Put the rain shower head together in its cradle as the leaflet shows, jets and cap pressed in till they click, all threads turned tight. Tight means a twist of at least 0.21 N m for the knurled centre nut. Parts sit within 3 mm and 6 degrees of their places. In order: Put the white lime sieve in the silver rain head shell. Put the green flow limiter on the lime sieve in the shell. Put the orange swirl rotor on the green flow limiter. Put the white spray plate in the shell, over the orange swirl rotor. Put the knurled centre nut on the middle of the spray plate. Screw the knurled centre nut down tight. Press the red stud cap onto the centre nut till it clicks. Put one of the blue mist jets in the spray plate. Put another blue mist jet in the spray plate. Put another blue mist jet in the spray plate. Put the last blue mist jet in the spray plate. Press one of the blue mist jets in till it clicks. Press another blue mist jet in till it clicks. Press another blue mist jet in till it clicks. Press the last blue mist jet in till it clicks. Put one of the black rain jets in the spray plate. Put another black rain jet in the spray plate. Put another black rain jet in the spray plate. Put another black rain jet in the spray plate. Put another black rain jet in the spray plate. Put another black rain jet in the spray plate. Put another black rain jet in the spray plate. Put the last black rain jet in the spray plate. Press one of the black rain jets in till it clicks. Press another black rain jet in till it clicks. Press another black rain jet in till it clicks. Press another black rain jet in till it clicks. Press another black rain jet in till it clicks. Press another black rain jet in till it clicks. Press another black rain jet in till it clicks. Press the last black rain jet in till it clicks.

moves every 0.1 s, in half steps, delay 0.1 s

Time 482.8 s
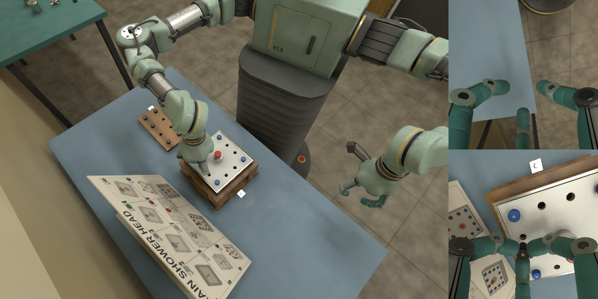C561 R477671337500600500600500495011t500486632i512506632m488506632e437611395 L586661312500600500544500590039t500527646i524486647m476486647e655592328

R500516502
R500524502
R500522502500498500500
R499518502500488500500
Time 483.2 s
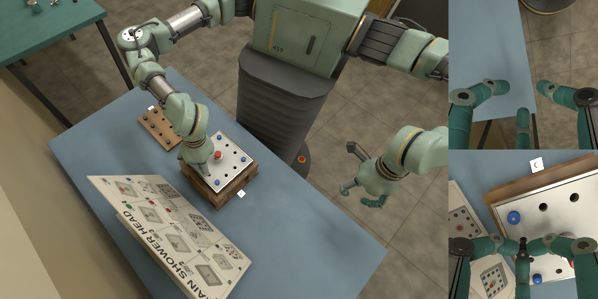C561 R477673336500600500600500495011t500486632i512506632m488506632e437613395 L586661312500600500544500590039t500527646i524486647m476486647e655592328

R499514504500474500500
R501510504498464500500
R501510504498458500500
R500508502498458500500
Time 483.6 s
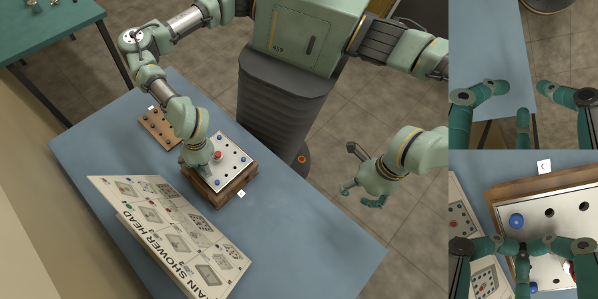C561 R477676336500600500600500509011t500486632i512507632m488506632e437614395 L586661312500600500544500590039t500527646i524486647m476486647e655592328

R499508502500460500500
R499504502500472500500
hold
hold
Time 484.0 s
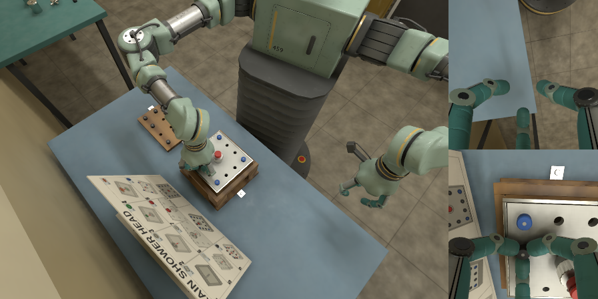C561 R477678336500600500595500530011t500486632i512507632m488506632e437613395 L586661312500600500544500590039t500527646i524486647m476486647e655592328

hold
Rt500504497i495496497m506497497
Rt500502499i498499499m502499499
Rt500499500i501500500m499500500
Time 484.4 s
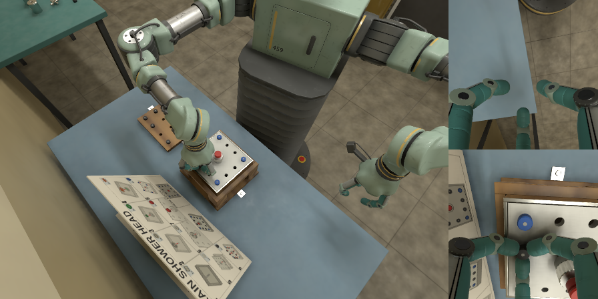C561 R477678336500600500595500531011t500486632i512507632m488506632e437613395 L586661312500600500544500590039t500527646i524486647m476486647e655592328

Rt500498500i502501500m498501500
Rt500496500i503502500m498501500
Rt500496500i504502500m497502500
Rt500496500i504502500m495503500
